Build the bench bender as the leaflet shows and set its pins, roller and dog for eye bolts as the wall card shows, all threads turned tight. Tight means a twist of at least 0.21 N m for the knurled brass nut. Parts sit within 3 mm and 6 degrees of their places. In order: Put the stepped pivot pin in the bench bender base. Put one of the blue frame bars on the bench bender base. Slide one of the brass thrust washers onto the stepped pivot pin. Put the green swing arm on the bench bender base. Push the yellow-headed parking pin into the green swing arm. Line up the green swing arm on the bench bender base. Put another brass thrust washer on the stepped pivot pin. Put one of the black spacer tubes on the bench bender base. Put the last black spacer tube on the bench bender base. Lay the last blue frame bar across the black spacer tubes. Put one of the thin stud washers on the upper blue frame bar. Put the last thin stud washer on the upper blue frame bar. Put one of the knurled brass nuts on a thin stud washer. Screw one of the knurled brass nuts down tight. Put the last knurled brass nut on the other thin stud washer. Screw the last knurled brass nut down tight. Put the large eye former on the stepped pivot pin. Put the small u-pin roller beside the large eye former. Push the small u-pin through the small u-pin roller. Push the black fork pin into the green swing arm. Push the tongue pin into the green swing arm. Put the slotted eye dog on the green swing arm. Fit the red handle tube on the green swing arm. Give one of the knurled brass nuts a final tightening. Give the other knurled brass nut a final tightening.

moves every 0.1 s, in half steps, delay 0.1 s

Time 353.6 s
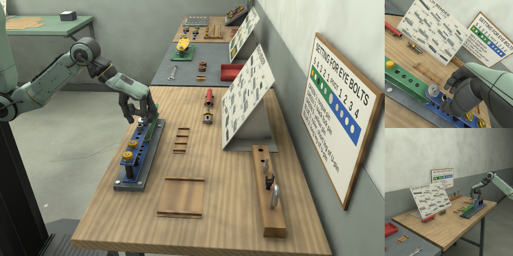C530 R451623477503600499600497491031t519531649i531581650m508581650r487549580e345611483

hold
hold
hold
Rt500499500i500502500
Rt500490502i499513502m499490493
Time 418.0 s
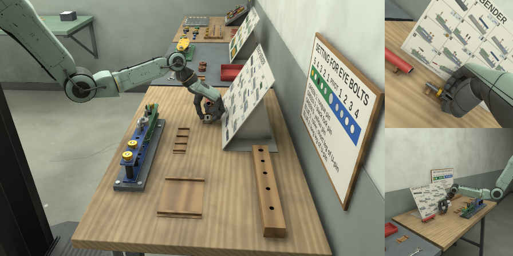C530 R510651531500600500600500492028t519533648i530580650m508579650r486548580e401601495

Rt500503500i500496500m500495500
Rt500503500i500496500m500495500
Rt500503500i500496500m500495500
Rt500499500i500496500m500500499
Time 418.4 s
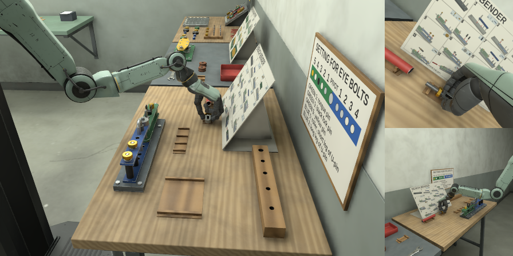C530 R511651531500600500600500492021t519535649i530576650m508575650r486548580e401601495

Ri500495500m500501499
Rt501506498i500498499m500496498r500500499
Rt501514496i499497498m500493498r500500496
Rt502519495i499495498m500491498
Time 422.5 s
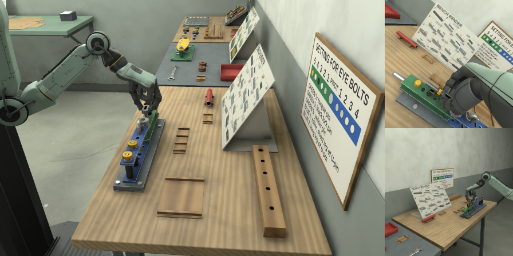C530 R454624501502600501600498495017t520537648i530573650m508573650r486551568e352611474

R500502500
hold
hold
R500512500
R500522500
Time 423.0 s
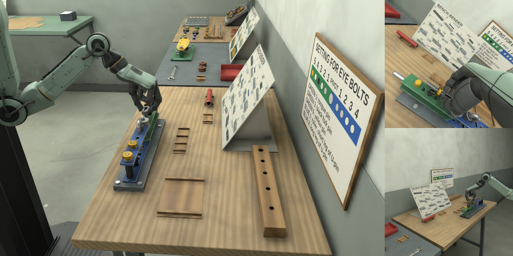C530 R454625501502600501600498495017t520537648i530573650m508573650r486551568e352611474

R499522498
R500516500t499511497i499495498m500493497
R500508500t500504499i500498499m500498499
Rt500499500i500501500m500501500
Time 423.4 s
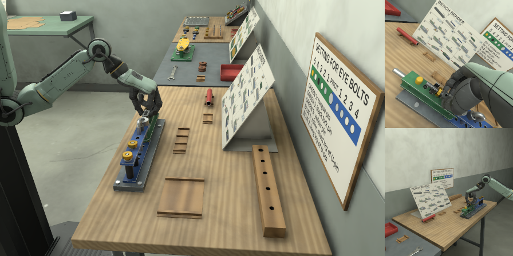C530 R454630501502600501600498495017t519537648i530573650m508573650r486551568e349611473

hold
Rt500499500i500501500m500501500
Ri500501500m500501500
Rt500497500i500503500m500503500
Rt500494500i500506500m500507500r500499503
Rt500495500r500498507
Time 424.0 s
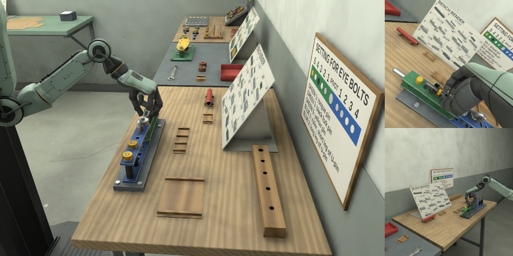C530 R454630501502600501600498495024t519533649i531576650m508576650r486551568e349611473

Rt500498500i500504500r501497508
Rr500498508
hold
Rr500500503
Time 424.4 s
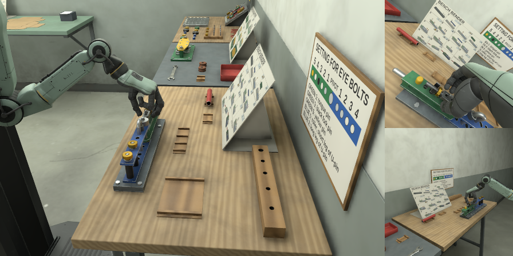C530 R454630501502600501600498495032t519530649i531581650m508582650r487548577e349611473

hold
Rr500500501
R500496500
R500476500
R501452502t500499500i500502500m500502500
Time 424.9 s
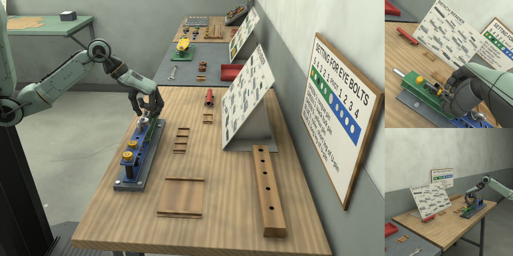C530 R454629501502600501600498495032t519530649i531582650m508582650r486548579e350611474

R507438508
R515440520
R534472546
R554506569499500503500
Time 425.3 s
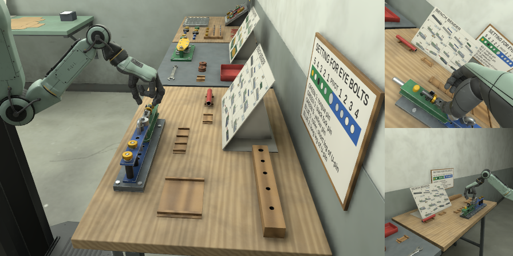C530 R456618503502600501600498495035t519529649i531583650m508583650r486548579e358611476

R562522579
R562522579
R562522579
R561524577502502499500
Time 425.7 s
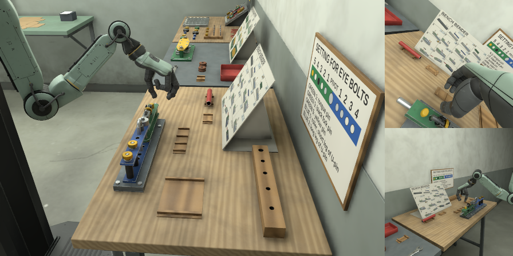C530 R468621519500600500600500495035t519529649i531583650m508584650r486548579e373610484

R561524577
R562524579
R560524579
R559522577499502498500
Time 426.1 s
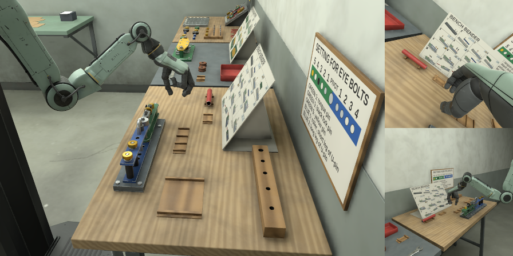C530 R482626537500600500600500494035t519529649i531583650m508584650r486548579e386607493

R561522577
R562524579
R562524579
R561524577502502499500
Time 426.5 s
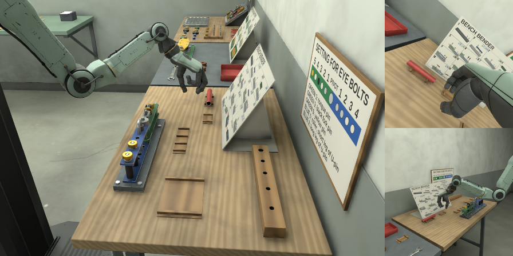C530 R496631554500600499600500493035t519529649i531583650m508584650r486548579e399600505

R557522572
R553520565
R543520555
R533522544
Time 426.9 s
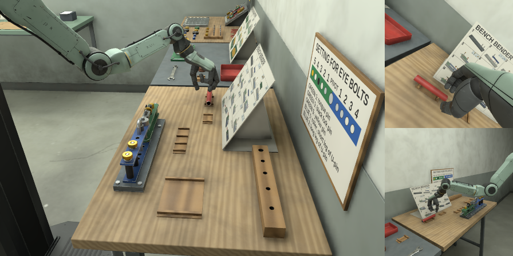C530 R510636572499600499600501492035t519529649i531583650m508584650r486548579e413586519

R521524525
R509524508
R502516499
hold
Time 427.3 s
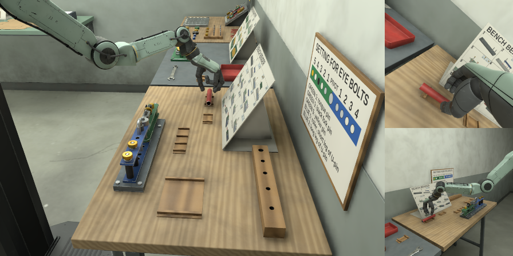C530 R513641577500600499600500492035t519529649i531583650m508584650r486548579e416582521

hold
R499502498
hold
hold
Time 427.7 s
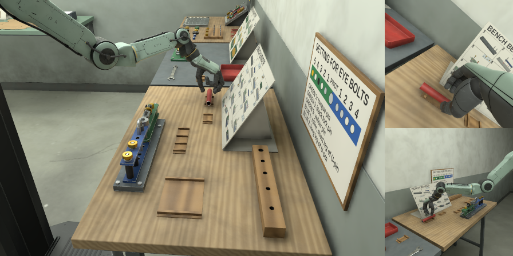C530 R513641577500600500600500492035t519529649i531583650m508584650r486548579e415583521

hold
R502514506
R504528511500502500500
R503530510
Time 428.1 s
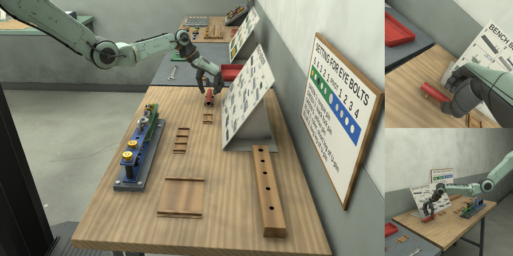C530 R514645578500600500600500491035t519529649i531583650m508584650r486548579e416581522

R502528506
R499522503
R500514500
R500508500
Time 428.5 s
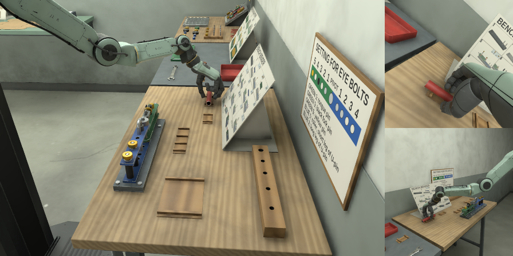C530 R514650579500600500600500491035t519529649i531583650m508584650r486548579e417580523

R500502500
hold
Rt500502500i500499500m500498500
Rt500505500i500496500m500495500
Rt500505500m500495500
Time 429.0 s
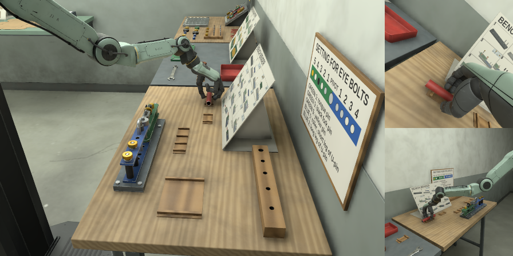C530 R514650579500600500600500491034t519530649i531583650m508583650r486548579e417580523

Rt500505500i500496500m500495500
Rt500504500i500496500m500495500
Rt500504500i500496500m500495500
Rt500504500i500496500m500495500
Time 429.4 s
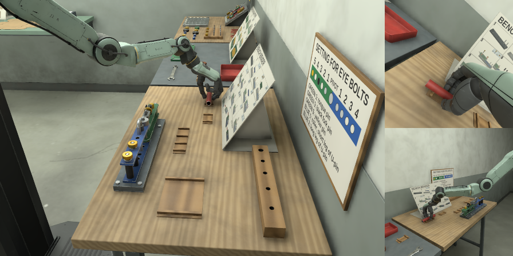C530 R514650579500600500600500491022t520536649i531578650m508576650r486548579e417580523

Rt500499500i500496500m500500499
Rt500501500i500499500m500498499
Rt501509498i499497499m500495498r500501499
Rt501516495i499494498m499491497r500500496
Rt502520493i499492497m499490496
Rt502519494m499490496r500500496
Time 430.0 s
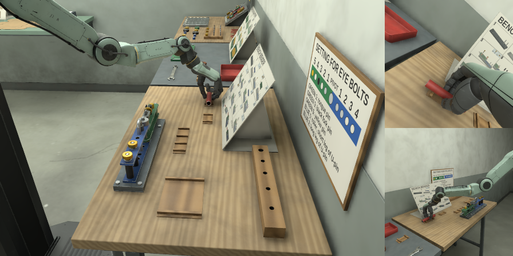C530 R514650579500600500600500491018t520538648i530575650m508575650r486548577e417580523

Ri499491497m500489496r500500497
Rr500500497
Rr500501497
Rr500501497
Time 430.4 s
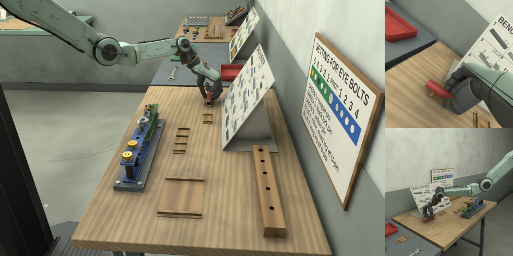C530 R514650579500600500600500491017t520538648i531575649m509575650r486548573e417580523

R500496500
R497484499r500501497
R491474497
R470474493
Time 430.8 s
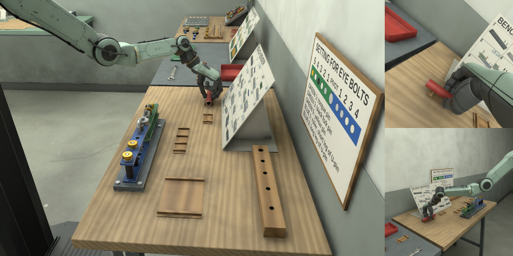C530 R514649579500600500600500491017t520538648i531575649m509575650r486549570e417581523

R445480486r500502498
R427486482
R417488479
R412488476
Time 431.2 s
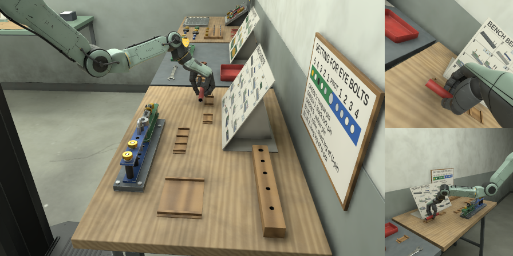C530 R503644576500600500600500491017t520538648i531575649m509574650r486552567e407590518

R408488476
R406488476
R404488477
R408488477
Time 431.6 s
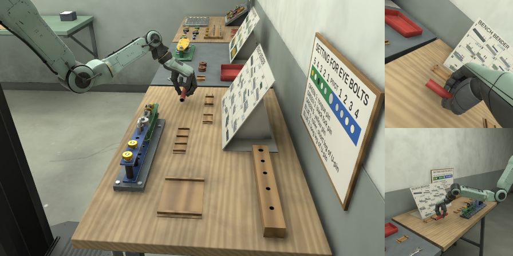C530 R483642571501600500600499491017t520538648i531575649m509574650r486552567e392601509

R415490477
R427494482499502503500
R443498485
R465506490
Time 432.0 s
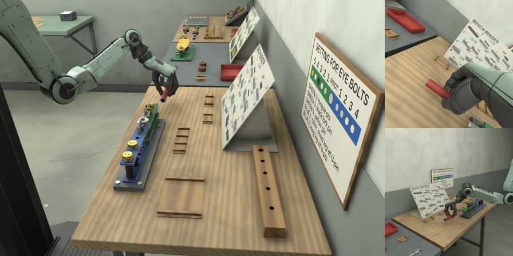C530 R462639566501600500600499490017t520538648i531575649m509574650r486552567e378607500

R486516496
R496514499
hold
hold
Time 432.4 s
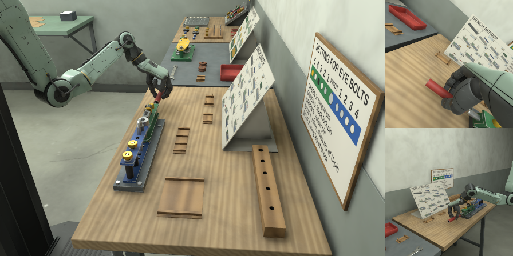C530 R459642565500600500600500490017t520538648i531575649m509574650r486552567e377608498

hold
hold
R501498497500498500500
R500498494500494500500
R497498490502492499500
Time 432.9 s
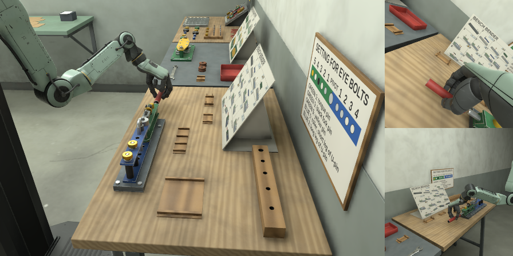C530 R459642565500600500600500492017t520538648i531575649m509574650r486552567e377608498

R496498489502494499500
R498500488500496500500
R499500490
R499498490t500519494
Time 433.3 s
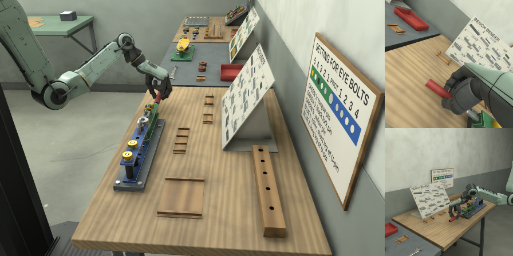C530 R459642562500600500600500496017t520538648i531575649m509574650r486552567e375609496

R499498490
R499500492
R499500492
R499498492
